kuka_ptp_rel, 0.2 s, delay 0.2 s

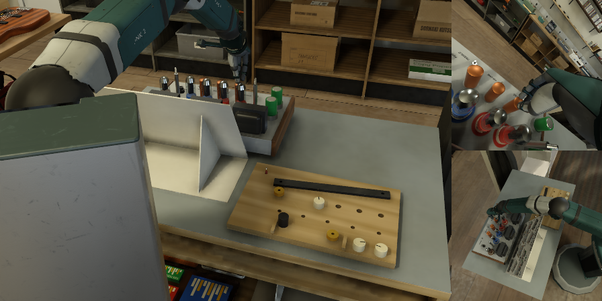R joints 33 72 54 17 0, 705 -400 155, 0 0 -100, 84 -54 0, 5, tips 15 37 124, 24 57 125, 6 57 125. Torso joints 788. Base. Camera -492 -138 767, 80 -14 -59, -20 -98 -3

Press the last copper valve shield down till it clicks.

PTP_REL {A1 0.01, A2 0.26, A3 -0.19, A4 -0.07, A5 -0.01}
GRIP(5.3)
